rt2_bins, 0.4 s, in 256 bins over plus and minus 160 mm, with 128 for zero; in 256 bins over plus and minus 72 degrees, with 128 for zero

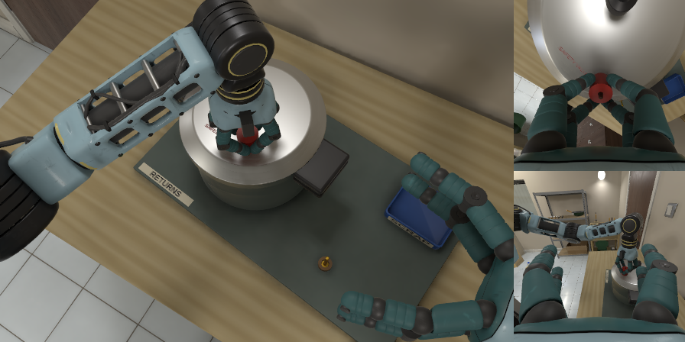R 475 -90 436, -1 100 -7, 100 1 -4, 112, tips 19 -66 131, 19 66 131, -19 66 131, -19 -66 131. L 590 136 213, 0 0 -100, 67 -74 0, 14, tips 18 17 131, 19 -13 131, -19 -5 131, -19 8 131. Base. Camera 344 -61 807, 32 24 -92, 52 -86 -5

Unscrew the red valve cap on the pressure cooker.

0 128 128 128 128 128 128 0 128 128 128 128 128 128 128 128 128 128 128 128 128 128 128 128 128 128 255 128 123 125 128 136 123 128 136 124 128 120 123 128 128 128
